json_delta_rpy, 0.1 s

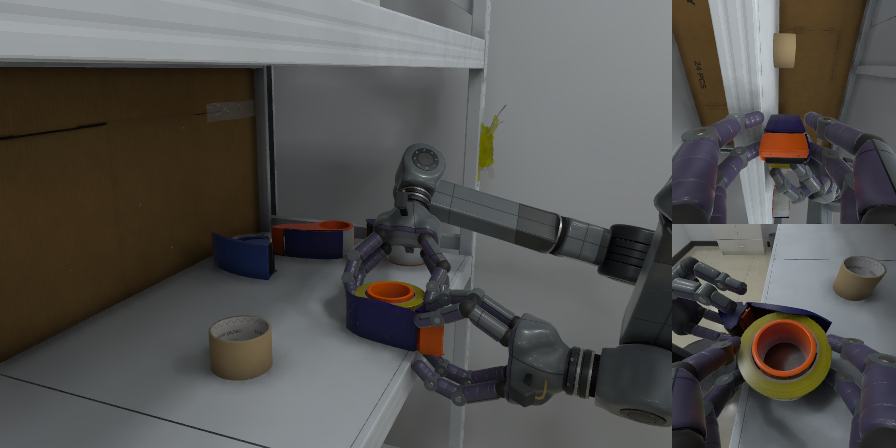R 684 -153 1009, -4 75 -66, 100 6 1, 101, tips 22 -60 176, 22 60 176, -22 57 176, -22 -56 175. L 602 -69 1000, 99 -11 0, 0 1 100, 50, tips 22 34 176, 22 -35 176, -22 -36 176, -22 39 176. Camera 449 646 1359, 37 -89 -26, -92 -38 0

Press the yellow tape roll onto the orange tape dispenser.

{"right": {"grip": 0.57}, "left": {"position": {"x": -1.1, "y": 0.0, "z": 0.3}, "grip": 0.48, "thumb": {"thumb_x": 0.0, "thumb_y": 8.9, "thumb_z": 0.0}, "index": {"index_x": 0.0, "index_y": -10.6, "index_z": -0.6}, "middle": {"middle_x": 0.0, "middle_y": -8.7, "middle_z": 3.5}, "ring": {"ring_x": 0.0, "ring_y": 8.2, "ring_z": 3.1}}}
